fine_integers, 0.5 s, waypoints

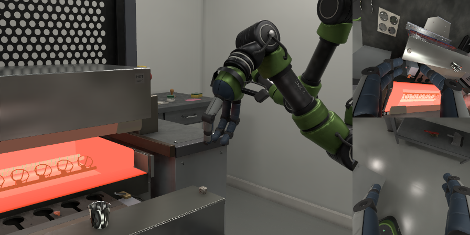R 464 -648 55, 51 -27 -82, -36 -93 8, 126, tips 0 -75 146, 12 74 147, -12 74 147. L 515 337 160, 26 4 -96, 49 86 17, 36, tips 0 27 145, 12 -26 147, -12 -26 147. Camera 536 1137 356, 8 -98 -19, -100 -8 0
46357,-64834,5542,27901,-4851,8580,12610,0,-7484,14560,1151,7361,14675,-1152,7361,14675,51466,33735,15967,7664,27905,1638,3555,0,2714,14524,1152,-2552,14675,-1152,-2551,14675

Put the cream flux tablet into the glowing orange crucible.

46350,-64830,696,27900,-4854,8589,12610,0,-7483,14560,1152,7360,14675,-1151,7361,14675,51480,33825,11163,7659,27903,1638,3606,0,2703,14553,1152,-2617,14683,-1151,-2617,14683
